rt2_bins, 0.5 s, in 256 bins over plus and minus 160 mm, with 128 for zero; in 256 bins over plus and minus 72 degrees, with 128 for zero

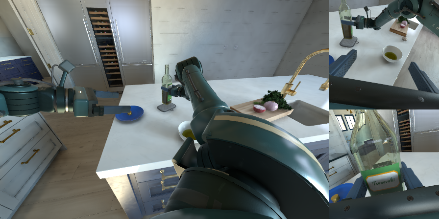R 515 -711 175, 99 -14 -1, -14 -99 1, 61. L 392 -254 294, -31 -89 -33, -95 33 0, 110. Camera 81 -74 472, 48 -69 -54, -82 -57 0

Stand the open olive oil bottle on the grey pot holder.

0 128 126 102 128 128 128 136 128 128 128 128 128 128 0
